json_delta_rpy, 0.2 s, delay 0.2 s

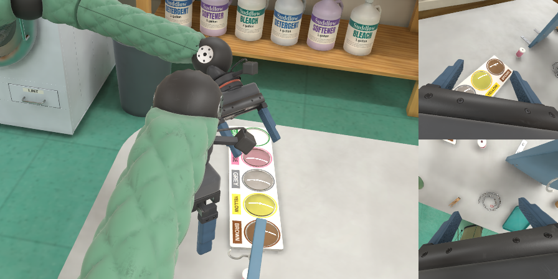R 613 -416 253, 0 0 -100, 0 -100 0, 110. L 888 -222 152, 4 -84 -54, -100 -5 0, 90. Camera 339 -894 852, 42 65 -63, 86 -51 5

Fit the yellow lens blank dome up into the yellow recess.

{"done": true}
